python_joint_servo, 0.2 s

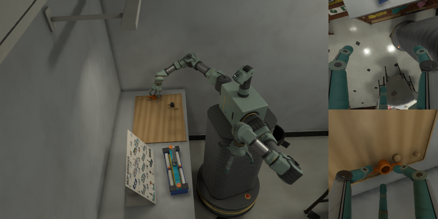R joints 97 79 -123 79 -119 65 -132, 430 -672 72, 16 -26 -95, 49 -81 31, 54, tips 0 -35 146, 31 17 147, -30 17 147. L joints 152 76 -108 130 -109 146 -89, 253 359 404, 0 0 -100, 0 -100 0, 142, tips 0 82 147, 71 -41 147, -71 -41 147. Torso joints 376. Base. Camera 796 1040 1624, -17 -68 -71, -95 30 -6
right.servo_j([1.689, 1.372, -2.152, 1.370, -2.073, 1.128, -2.299])
right.gripper.move(0.054)
right.move_thumb(0.000, -0.035, 0.146)
right.move_index(0.031, 0.017, 0.147)
right.move_middle(-0.030, 0.017, 0.147)
left.servo_j([2.652, 1.324, -1.886, 2.266, -1.903, 2.554, -1.557])
left.gripper.move(0.142)
left.move_thumb(0.000, 0.082, 0.147)
left.move_index(0.071, -0.041, 0.147)
left.move_middle(-0.071, -0.041, 0.147)
torso.move(0.376)
base.move(0.000, 0.000, 0.000)

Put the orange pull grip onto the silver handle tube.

right.servo_j([1.631, 1.340, -2.152, 1.327, -2.039, 1.071, -2.257])
right.move_index(0.030, 0.017, 0.147)
right.move_middle(-0.031, 0.017, 0.147)
left.servo_j([2.651, 1.323, -1.886, 2.266, -1.903, 2.553, -1.557])
